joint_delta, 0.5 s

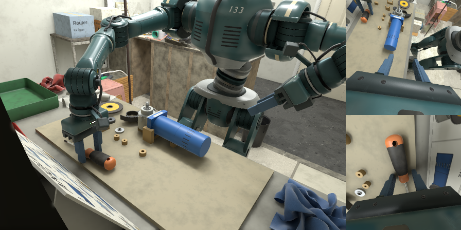R joints 82 6 -99 45 -89 78 -57, 595 -72 26, 0 0 -100, 99 10 0, 44. L joints 84 93 -85 123 -49 68 -68, 323 259 197, 0 -71 -71, -100 -1 0, 52. Torso joints 422. Base. Camera 875 406 438, -71 -52 -47, -62 78 7

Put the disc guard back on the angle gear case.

R516506505513505515506504 B500500500
